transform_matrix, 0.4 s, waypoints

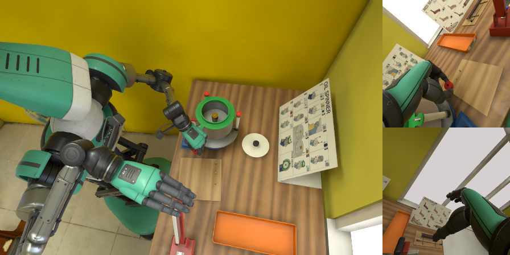R 452 -219 571, 49 -9 -87, 85 -15 50, 96, tips 15 -12 123, 21 106 124, 4 106 125, -13 107 122, -28 104 102. L 427 59 191, 1 0 -100, -88 48 -1, 9, tips 15 -29 124, 15 -62 125, 7 -45 63, -10 -43 56, -22 -42 51. Base. Camera 574 -343 1129, -18 47 -86, 97 22 -8
right matrix: 0.173 0.853 0.492 0.452 0.985 -0.149 -0.089 -0.219 -0.003 0.500 -0.866 0.571; gripper: 0.096; thumb: 0.015 -0.012 0.123; index: 0.021 0.106 0.124; middle: 0.004 0.106 0.125; ring: -0.013 0.107 0.122; little: -0.028 0.104 0.102
left matrix: -0.479 -0.878 0.007 0.427 -0.878 0.479 -0.003 0.059 -0.001 -0.007 -1.000 0.191; gripper: 0.009; thumb: 0.015 -0.029 0.124; index: 0.015 -0.062 0.125; middle: 0.007 -0.045 0.063; ring: -0.010 -0.043 0.056; little: -0.022 -0.042 0.051
base: 0.000 0.000 0.000

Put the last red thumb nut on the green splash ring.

right matrix: 0.174 0.853 0.492 0.452 0.985 -0.149 -0.090 -0.219 -0.003 0.500 -0.866 0.571
left matrix: -0.365 -0.931 0.004 0.427 -0.931 0.365 -0.002 0.134 0.000 -0.004 -1.000 0.248; gripper: 0.000; thumb: 0.016 -0.042 0.120; index: 0.017 -0.049 0.121
